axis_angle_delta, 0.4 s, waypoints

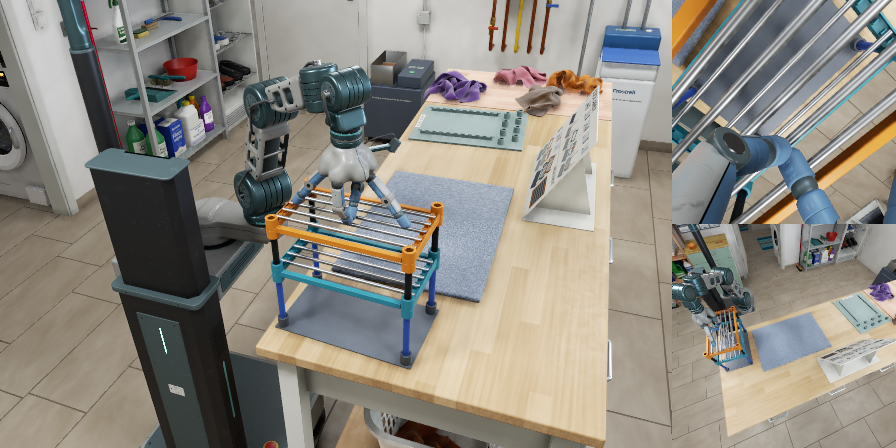R -125 -467 1184, 0 0 -100, -100 9 0, 0, tips 0 -6 157, 117 0 144, 0 7 158, -117 0 144. Base. Camera -1057 -817 1812, 78 32 -55, 35 -93 -4

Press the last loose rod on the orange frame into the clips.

position: -2.7 0.2 0.2; thumb: 0.0 0.6 -0.3; index: -0.1 0.0 0.0; middle: 0.0 -1.3 -0.7; ring: 0.1 0.0 0.2
base: 0.0 0.0 0.1
